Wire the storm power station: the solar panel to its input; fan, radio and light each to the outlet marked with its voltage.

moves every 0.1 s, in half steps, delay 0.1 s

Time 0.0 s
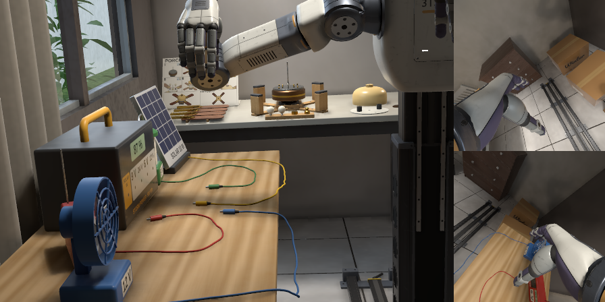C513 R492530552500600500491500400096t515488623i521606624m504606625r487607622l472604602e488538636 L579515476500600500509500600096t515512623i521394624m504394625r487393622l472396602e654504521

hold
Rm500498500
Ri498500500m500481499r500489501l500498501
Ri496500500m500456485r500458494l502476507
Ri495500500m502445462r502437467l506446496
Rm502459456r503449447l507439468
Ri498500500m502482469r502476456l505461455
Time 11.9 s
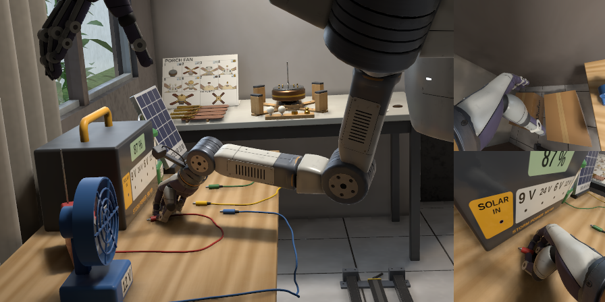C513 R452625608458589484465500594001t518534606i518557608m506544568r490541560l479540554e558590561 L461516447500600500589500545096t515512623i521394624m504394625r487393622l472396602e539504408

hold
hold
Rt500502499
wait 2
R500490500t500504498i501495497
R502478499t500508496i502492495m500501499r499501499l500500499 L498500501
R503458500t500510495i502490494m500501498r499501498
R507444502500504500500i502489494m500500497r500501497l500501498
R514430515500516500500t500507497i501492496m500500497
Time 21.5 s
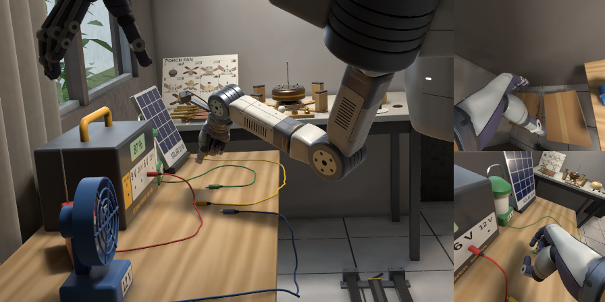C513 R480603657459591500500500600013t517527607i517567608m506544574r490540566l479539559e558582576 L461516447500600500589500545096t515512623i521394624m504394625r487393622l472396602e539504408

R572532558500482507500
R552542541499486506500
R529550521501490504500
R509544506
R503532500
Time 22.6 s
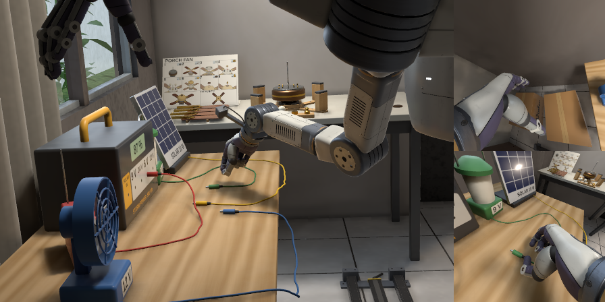C513 R491615666455589495488500599013t517527607i517567608m506544574r490540566l479539559e567581579 L461515447500600500589500545096t515512623i521394624m504394625r487393622l472396602e539504408

hold
R494506499500504500500t500501500i500499500
R485514497498510501500t500503499i500497499m500500499r500500499l500501499
R475528494498516501500t500501500i500499500m500499500r499500500l500501500
R472536493500518500500t500502499i500497499r500500499
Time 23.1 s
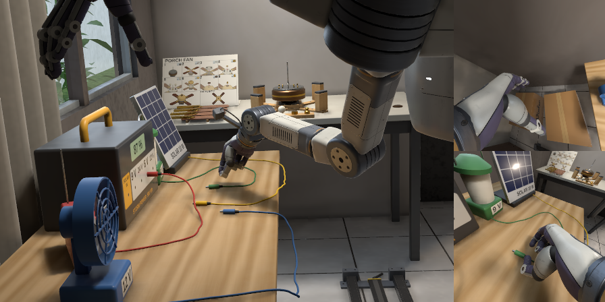C513 R489618666455589497494500600010t517529606i517565608m507544574r490540566l478539559e563582577 L461515447500600500589500545096t515512623i521394624m504394625r487393622l472396602e539504408

R475540494500514500500t500499500i500499500m500500501r500500501l500500501
R485536497501510502500t500501499i500497499m500500499r500501500l501500500
R494526499t500500501i500501500m500501500r500500501
R497516500
hold
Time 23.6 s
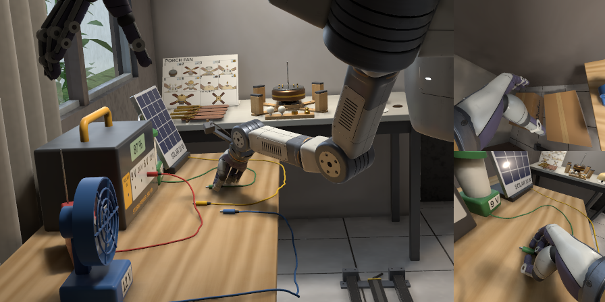C513 R485625665454589501502500600010t517529606i518564607m507544574r490540566l479540559e558583574 L461515447500600500589500545096t515512623i521394624m504394625r487393622l472396602e539504408

hold
hold
Rt500505499i500495500
hold
Rt500505500
Rt500502500i500495500
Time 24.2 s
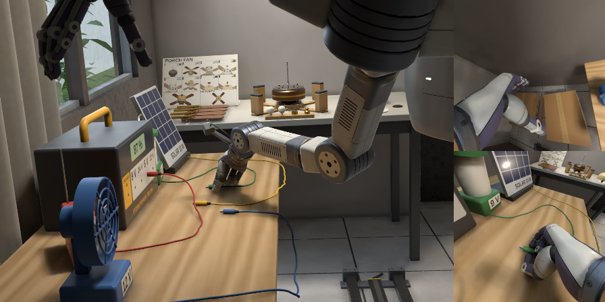C513 R485625665454589501502500600004t517533606i518561608m507544574r490540566l479540559e558583574 L461515447500600500589500545096t515512623i521394624m504394625r487393622l472396602e539504408

Ri501495500
Rt500497500i500499500
Rt500500499i500499499m500500499r500500499
Rt501503497i501497497m500500497r500500497l500500497
Rt501505497i501495497
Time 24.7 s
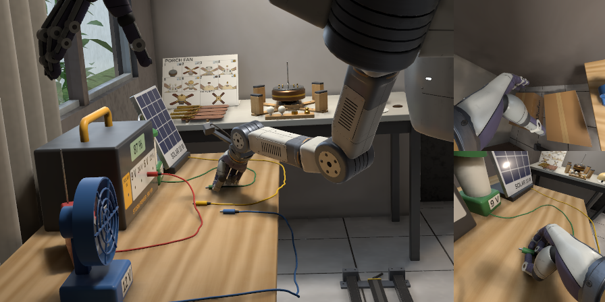C513 R485625665454589501502500600003t517533606i518558608m507544574r490540566l479540559e558583574 L461515447500600500589500545096t515512623i521394624m504394625r487393622l472396602e539504408

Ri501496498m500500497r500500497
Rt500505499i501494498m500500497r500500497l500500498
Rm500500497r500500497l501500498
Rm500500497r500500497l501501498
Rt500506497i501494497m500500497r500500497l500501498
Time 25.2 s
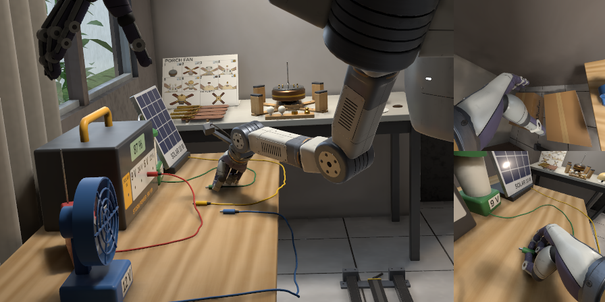C513 R485625665454589501502500600001t518534606i519557608m507544569r490540561l479540555e558583574 L461515447500600500589500545096t515512623i521394624m504394625r487393622l472396602e539504408

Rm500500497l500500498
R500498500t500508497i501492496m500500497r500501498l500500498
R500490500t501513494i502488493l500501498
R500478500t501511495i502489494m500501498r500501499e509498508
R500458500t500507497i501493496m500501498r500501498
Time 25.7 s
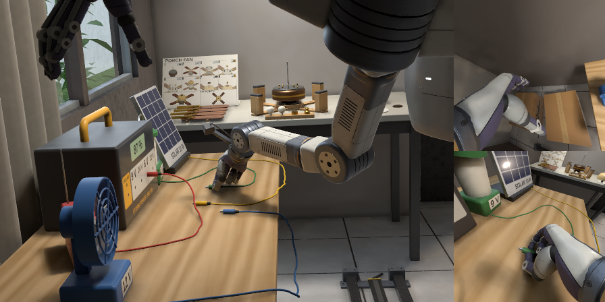C513 R485624665454589501502500600001t518535606i519557608m507544564r490541558l479541552e559583574 L461515447500600500589500545096t515512623i521394624m504394625r487393622l472396602e539504408

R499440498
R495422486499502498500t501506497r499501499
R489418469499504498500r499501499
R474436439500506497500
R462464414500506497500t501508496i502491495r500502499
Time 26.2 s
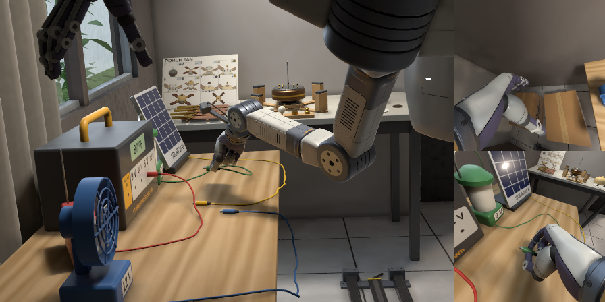C513 R484608661455589502504500600001t518535606i518557608m507545563r490542556l478542551e559584573 L461515447500600500589500545096t515512623i521394624m504394625r487393622l472396602e539504408

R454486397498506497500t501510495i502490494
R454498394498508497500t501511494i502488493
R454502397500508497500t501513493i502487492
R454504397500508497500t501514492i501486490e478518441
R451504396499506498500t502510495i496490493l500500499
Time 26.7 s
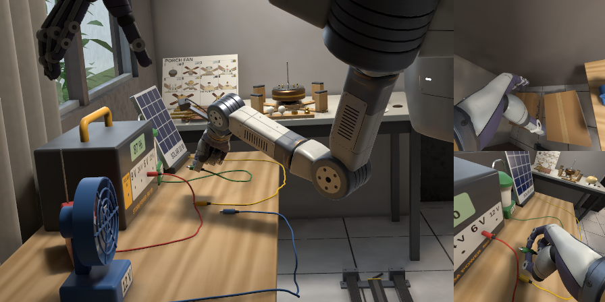C513 R473605636457590505510500599001t516535606i524556608m507545563r490543556l478542551e553590558 L461515447500600500589500545096t515512623i521394624m504394625r487393622l472396602e539504408

R449504400498506497500t503507497i497493496
R441506419498506497500
R433510443499506498500t502507497i501493496
R437512473
R445512494
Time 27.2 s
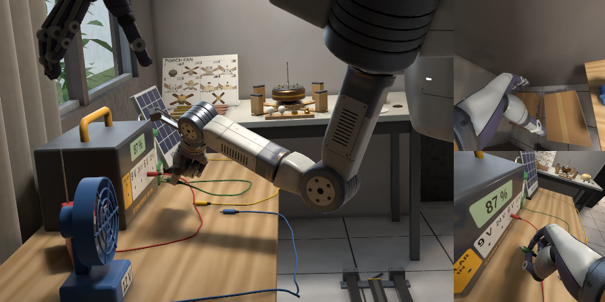C513 R460607616459591506516500599001t518535606i519557608m507545563r490544555l478542550e543590548 L461515447500600500589500545096t515512623i521394624m504394625r487393622l472396602e539504408

R464508505
R478504504
R491500502
hold
hold
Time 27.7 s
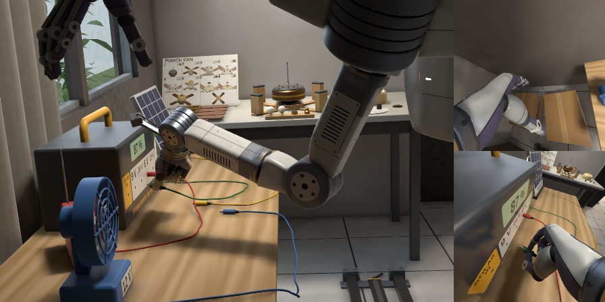C513 R453608616459591506516500599001t518535606i519557608m507545563r490544555l478542550e539588549 L461515447500600500589500545096t515512623i521394624m504394625r487393622l472396602e539504408

hold
R500502500
hold
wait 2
R490502500501498494500
R480506503501494492500e486490518
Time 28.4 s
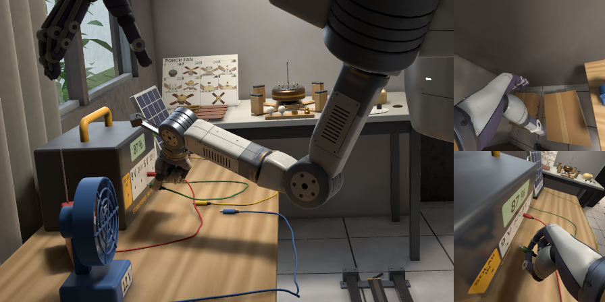C513 R453608616459591506516500599001t518535606i519557608m507545563r490544555l478542550e538588549 L461515447500600500589500545096t515512623i521394624m504394625r487393622l472396602e539504408

R472506503500494493500
R474504505499496496500
R478500501
R486498501
R490500500
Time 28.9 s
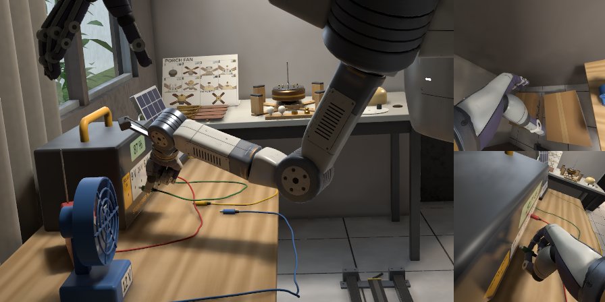C513 R447609616463593505512500599001t518535606i519557608m507545563r490544555l478542550e534585552 L461515447500600500589500545096t515512623i521394624m504394625r487393622l472396602e539504408

R490500503
R491500502
R491498502
R493496500i501492495
R491494502t502509495i502491494
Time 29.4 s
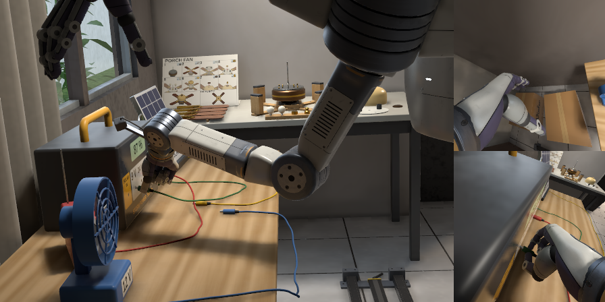C513 R445609617463593505512500599001t517535606i519557608m507545563r490544555l478542550e532584552 L461515447500600500589500545096t515512623i521394624m504394625r487393622l472396602e539504408

R491496502t502511494i502489493
R490496500t502512494i502488492
R490496500t503514493i503487491
Rt503515492i503485490
Ri499483488
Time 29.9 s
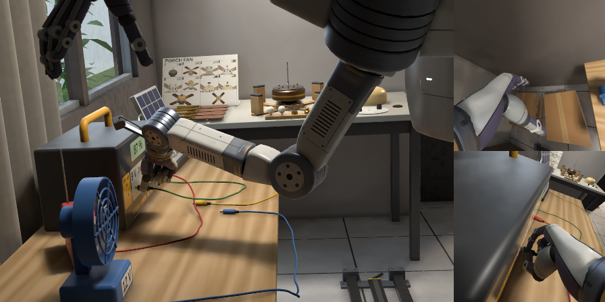C513 R444609617463593505513500599001t516536606i521557609m507545563r490544555l478542550e531583552 L461515448500600500589500545096t515512623i521394624m504394625r487393622l472396602e539504408

Ri502484489
hold
hold
hold
hold
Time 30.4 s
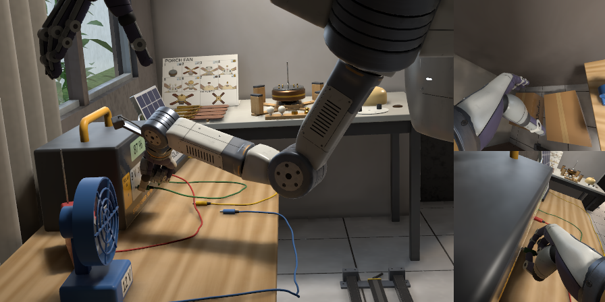C513 R444609617463593505513500599001t517536606i520557608m507545563r490544555l478542550e531583552 L461515448500600500589500545096t515512623i521394624m504394625r487393622l472396602e539504408

hold
hold
hold
R492496496500498493500
R492496496499498488500t505521487i504478482r500499501l500500501
R486496495t506526482i505474477
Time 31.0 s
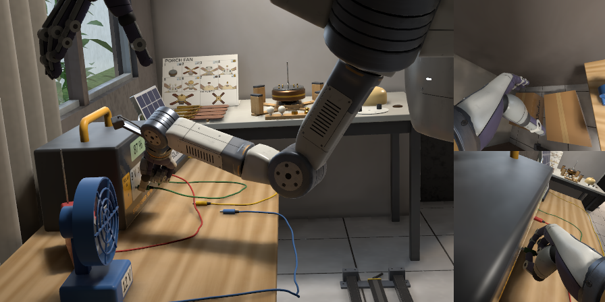C513 R444608617466594504512500599000t517536606i520557609m507545563r490544556l478542550e529582553 L461515447500600500589500545096t515512623i521394624m504394625r487393622l472396602e539504408

R481496495499500496500
R475496494t507527481i507473477
R472496493r500501499
R474496492501498502500t506527480i507473478
hold
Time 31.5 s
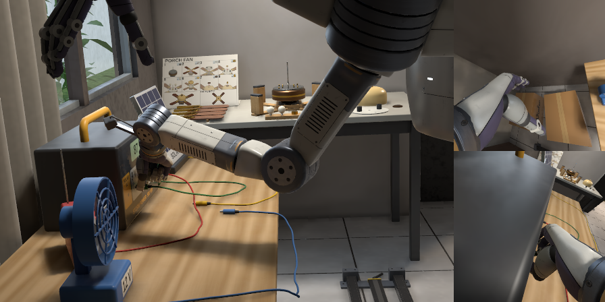C513 R442608617469595504513500599000t516538606i518558609m507545563r490543556l478542551e526581553 L462515448500600500589500545096t515512623i521394624m504394625r487393622l472396602e539504408

hold
hold
hold
R490498497
R498498501
R502498503
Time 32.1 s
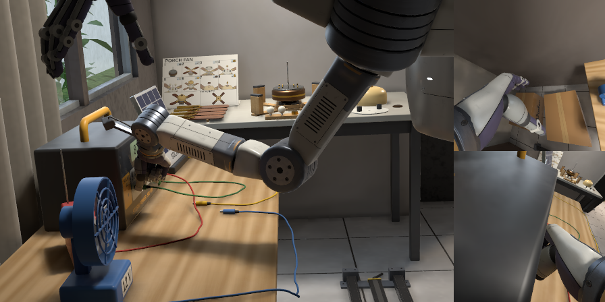C513 R442608616469595504513500599000t515539606i518559609m507545563r490543556l478542551e527581553 L462515448500600500589500545096t515512623i521394624m504394625r487393622l472396602e539504408

R505500504
R505500504
hold
Rt504523481i506474479l501500499
Rt505525479i507472477
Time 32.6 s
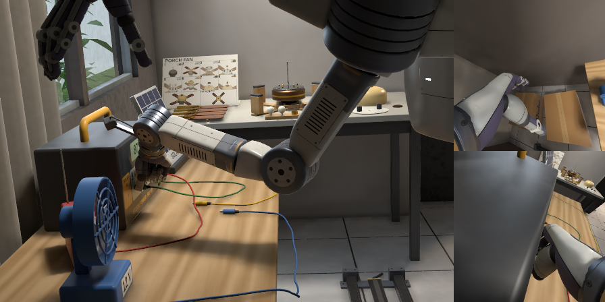C513 R442608617469595504512499599000t517538606i518558609m507545563r490543556l478541551e528581553 L461516447500600500589500545096t515512623i521394624m504394625r487393622l472396602e539504408

hold
Rt502515490i503484490
R501500502t500501500i500499500l500500501
Rt500498500i500502500
R500500500t500496500i499505500
Rt501492501i499508499m500499503r500499502l500499501
R499502498t501491501i499506499m500499506r500496504l500499504
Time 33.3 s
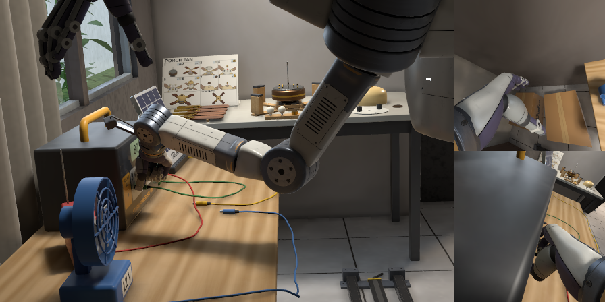C513 R442608617469595504512499599006t517533607i518563609m507545563r490543556l478541551e528581553 L461515447500600500589500545096t515512623i521394624m504394625r487393622l472396602e539504408

R499500498t501495500i500503499r500499505l500499503
Rt500499499i500500499m500500506r500499503l501499505
R502490499t500499499i500501500m500500506r500501504l501500503
R506478498l500500503
R525468496r500500503l500500502
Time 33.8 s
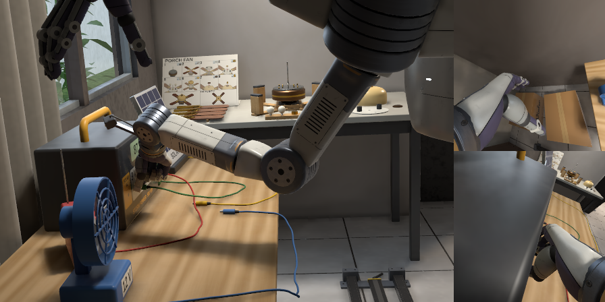C513 R443606617469595504512499599013t518527606i518567608m507544573r490541563l478540557e528581553 L461515447500600500589500545096t515512623i521394624m504394625r487393622l472396602e539504408

R552464493
R578472493500500503500r500500502
R596486500501502504500r500500502l501500501e575536493
R601500513500502507500r500499501
R597508529502502509500r500499501l501499501
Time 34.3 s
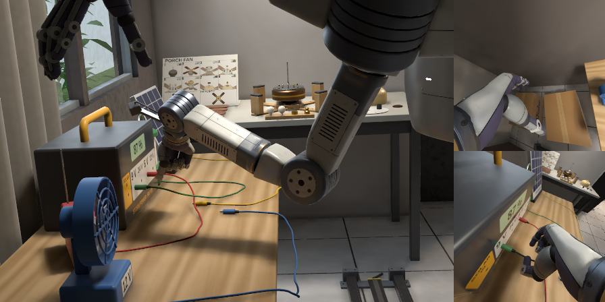C513 R461601617466594505513499599014t518527606i518567608m507544574r490541566l479540559e542588551 L461515447500600500589500545096t515512623i521394624m504394625r487393622l472396602e539504408

R592516538501502512500
R590520545503504510500
R583526542502504509500
R569536538502502509500e564512499
R548544526500502507500e552508496
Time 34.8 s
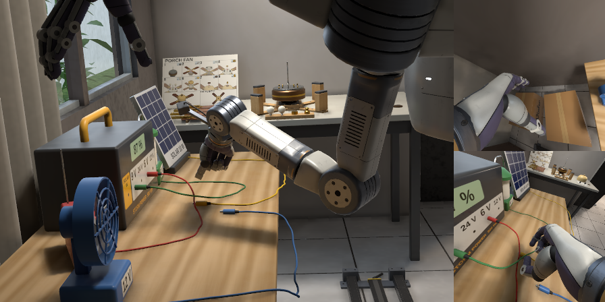C513 R482606627458590507515499599014t518527606i518567608m507544574r490540566l479539560e560593550 L461516447500600500589500545096t515512623i521394624m504394625r487393622l472396602e539504408

R525548513501502504500
R507542502
R500528500
R497514500
hold
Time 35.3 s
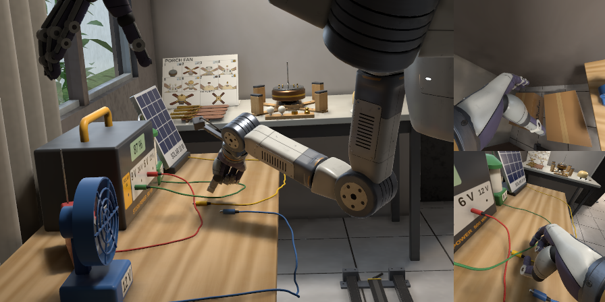C513 R485615629456590508516499599014t518527606i518567608m507544574r490540566l479539560e564594549 L461516447500600500589500545096t515512623i521394624m504394625r487393622l472396602e539504408

R500502500
hold
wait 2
R500504500498500497500t500501500i500498499
R499508498498502491500t500504499i500496498m500500499r500500498l500500498
R497518500497502482500t500501500i500499500m499500501r499500500l500501500
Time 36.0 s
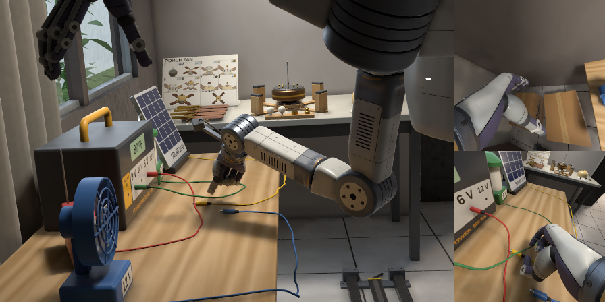C513 R485616629458591507516500599012t518528606i518565607m507544573r490540566l479539559e563594549 L461515447500600500589500545096t515512623i521394624m504394625r487393622l472396602e539504408

R496524498495502476500t500503499i500497499m500500499r500500499l500500499
R494526499493502475500t500499500i500500501m500500501r500500501l500500501
R496526501495502476500t500502499i500497499m500500499r500500499l500500499
R497526500495502481500t500500501i500501501m500500501r500500501l500500501
R500526500497500487500
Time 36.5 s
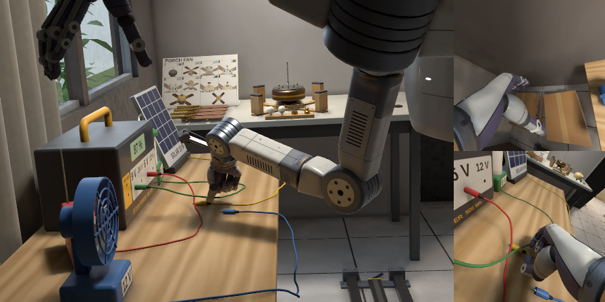C513 R485622629477597504518500598008t518530606i518563607m506544573r490540565l479539559e557592552 L461515447500600500589500545096t515512623i521394624m504394625r487393622l472396602e539504408

R500522500
R500516500
R500508500
hold
hold
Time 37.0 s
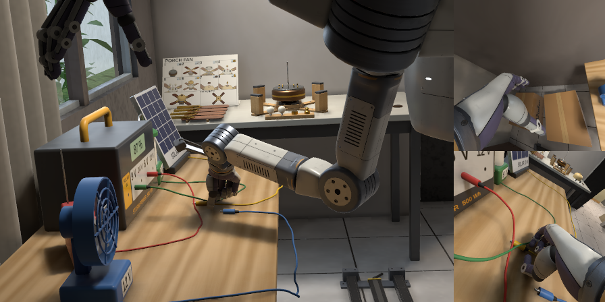C513 R485626629479598504518500598009t518530607i518565608m506544574r490540566l479539560e556592552 L461515447500600500589500545096t515512623i521394624m504394625r487393622l472396602e539504408

Rt500505500i500495500
hold
Ri501495500
Ri501495500
Rt500501500i501495500
Rt500501500i500495500
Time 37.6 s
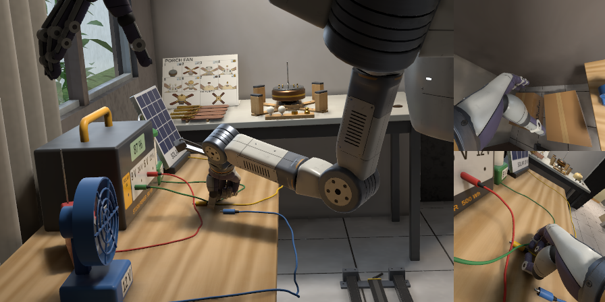C513 R485626629479598504518500598001t518535607i519558608m507544574r490540566l479539560e557592552 L461515447500600500589500545096t515512623i521394624m504394625r487393622l472396602e539504408

Rt500502500i500495500
Rt500503500i500495500
Rt500503500i501495499
Rt500503500i501495499
Rt500499499i501495498
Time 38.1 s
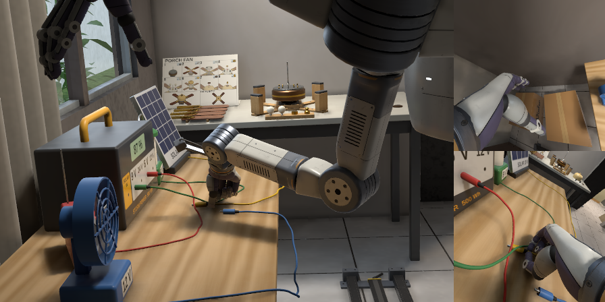C513 R485625629479598504518500598000t518537607i519553609m507544574r490540566l479539560e557592552 L461515447500600500589500545096t515512623i521394624m504394625r487393622l472396602e539504408

Rt500501499i500498499
Rt500504498i501496497m500500499r500500499l500500499
Rt500506498i501495497m500500497r500500497l501500497
Rt500504498i501496497
Ri500496498m500500497r500500497l501500497
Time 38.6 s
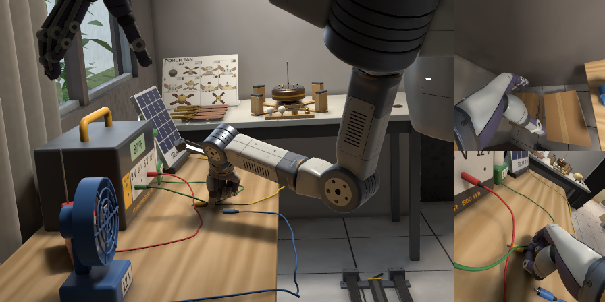C513 R485626629479598504518500598000t518537607i519552608m507544572r490540564l479539558e557592552 L461515447500600500589500545096t515512623i521394624m504394625r487393622l472396602e539504408

Rm500500497r500500497l500500498
Rm500500497l500501498
Rm500500497r500501498
Rl500501499
R502500499
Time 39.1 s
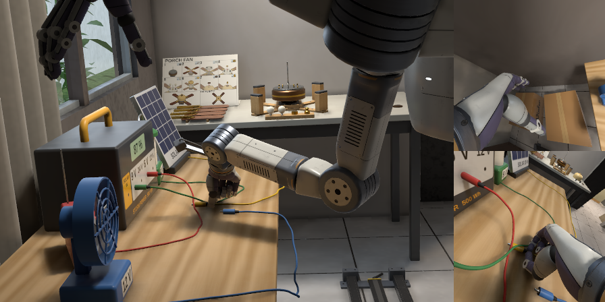C513 R485626629479598504518500598000t518537607i519552608m507544567r490541560l479540555e557592552 L461515447500600500589500545096t515512623i521394624m504394625r487393622l472396602e539504408

R505496496r499501499
R511494494
R523492490
R530494487
R531496484
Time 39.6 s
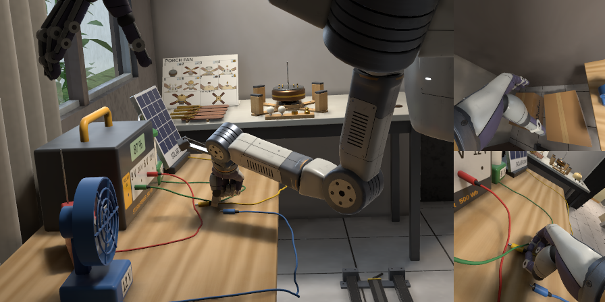C513 R489624627479598504518500598000t518537607i519552608m507544567r490541560l478540554e560593550 L461516447500600500589500545096t515512623i521394624m504394625r487393622l472396602e539504408

R527502487
R524504489
R518506491
R511504494
Ri501497498
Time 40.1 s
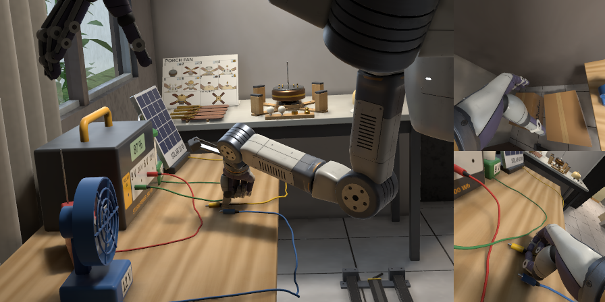C513 R494625624479598503518500598000t518537607i519552608m507544567r490541560l478540554e565594547 L461515447500600500589500545096t515512623i521394624m504394625r487393622l472396602e539504408

Rt500499499i500503499m500500502r500500502l500499501
Rt500494500i499511499r501498503l500500502
Rt499490501i498515499r501498504l500500502
Ri498512500m500500502l500500502
Rt500495500m499500505r500500502
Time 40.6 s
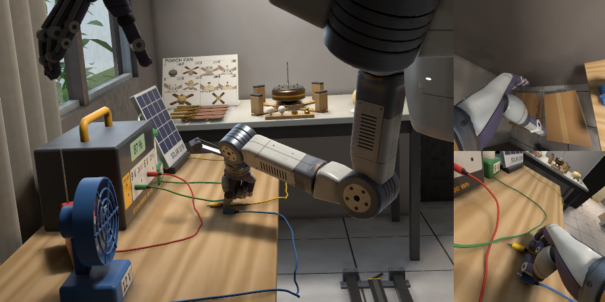C513 R494625624479598503518500598011t517529607i518565607m507544569r491539564l478540557e565594547 L461515447500600500589500545096t515512623i521394624m504394625r487393622l472396602e539504408

Rr499501502l501499503
hold
hold
hold
R502498499
R502490499500502503500
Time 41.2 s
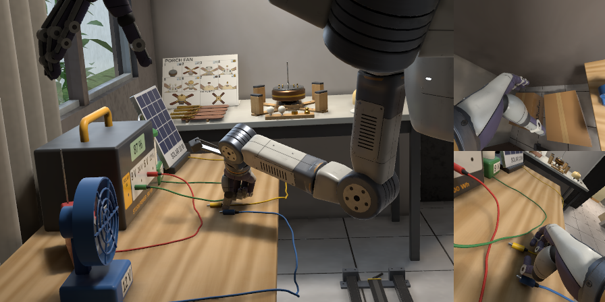C513 R494625624479598503518500598013t518527606i517567608m506544574r490540566l479539559e565594547 L461515447500600500589500545096t515512623i521394624m504394625r487393622l472396602e539504408

R502484499502502509500e512502499
R503480500503500518500
R504480499504500522500
R504480499505500524500
R504482499505500524500
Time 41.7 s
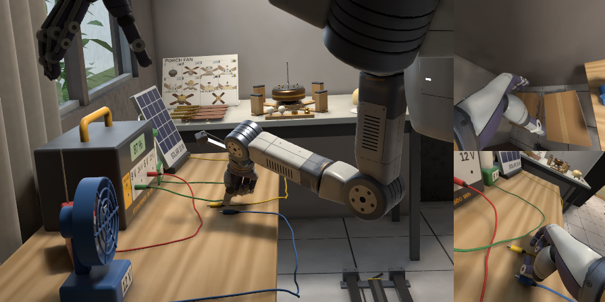C513 R494621624468595505518501598013t518527606i517568608m506544574r490540566l479539559e569595545 L461515447500600500589500545096t515512623i521394624m504394625r487393622l472396602e539504408

R504484499505500519500
R504488499504500515500
R503494500503500510500
R500498500
R500498500500500503500
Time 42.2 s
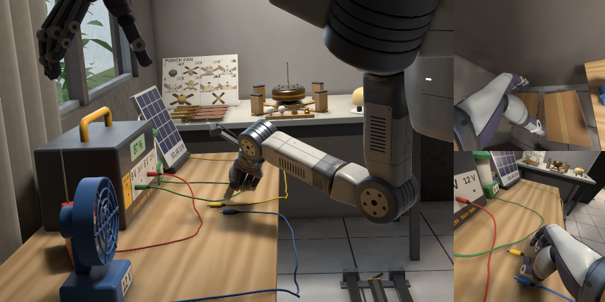C513 R495618624455589508518500598013t518527606i517568608m506544574r490540566l479539559e573595542 L461515447500600500589500545096t515512623i521394624m504394625r487393622l472396602e539504408

hold
R500500500
hold
hold
R491504502500496500500t500502500i500498500
R481508502500492500500t500502499
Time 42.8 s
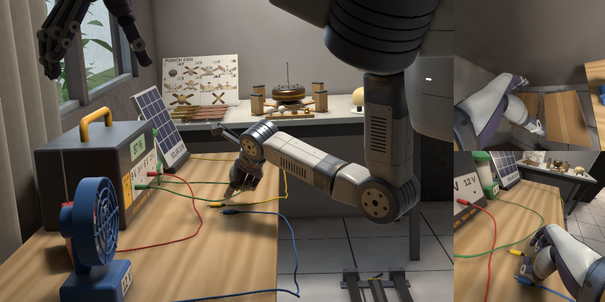C513 R494618624455589508518500598013t518527606i517567608m506544574r490540566l479539559e573595542 L461515447500600500589500545096t515512623i521394624m504394625r487393622l472396602e539504408

R470518503500486500500t500504499i501496499m500500498r500500498l500500498
R465526504502482499500t500500499i500499500m500500501r501500500l500499500
R474530502502486499500t500502500i500497499m500500499r500500499l500500499
R484528502500492500500t500499500i500499500m500500501r500500501l500500501
R493524500t500502500i500497499m500500499r500500499l500501499
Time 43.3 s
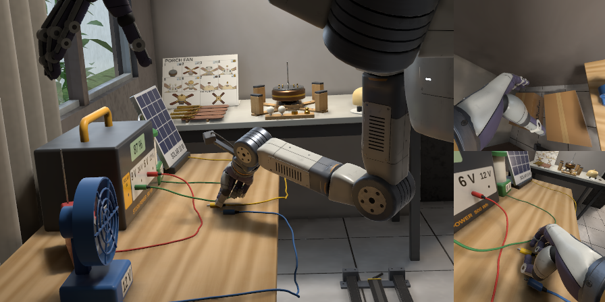C513 R488624624455589503507500600009t518530606i518564607m506544573r490540565l479539559e572595545 L461515447500600500589500545096t515512623i521394624m504394625r487393622l472396602e539504408

R497516500t500499501i500500501m500500502r500500501l500500501
hold
hold
hold
Rt500505500i501495500
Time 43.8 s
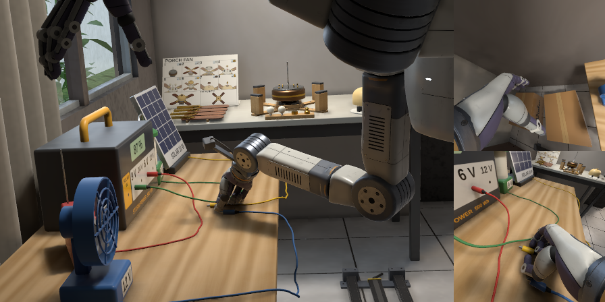C513 R487626624454589503506500600009t518530606i518564608m506543574r490540566l478539560e572595545 L461515447500600500589500545096t515512623i521394624m504394625r487393622l472396602e539504408

hold
Ri500495500
Ri500495500
Ri500499500
Rt500499499i500498498m500500499
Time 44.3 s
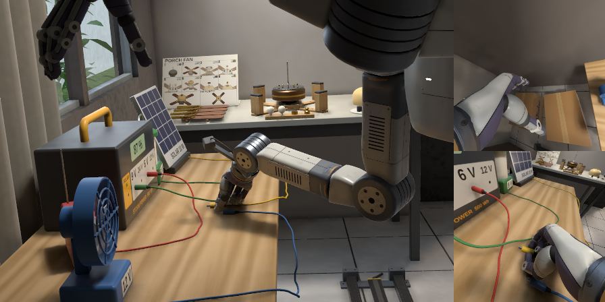C513 R487626624454589503506500600002t518534607i518559609m506543575r490540566l478539560e572595545 L461515447500600500589500545096t515512623i521394624m504394625r487393622l472396602e539504408

Rt501501498i501496497m500500497r500500497l501501498
hold
Rt500502499i500497500m500500497r500500497l501500497
Rm500500497r500500497l500500498
Rm500500497r500500497l500500498
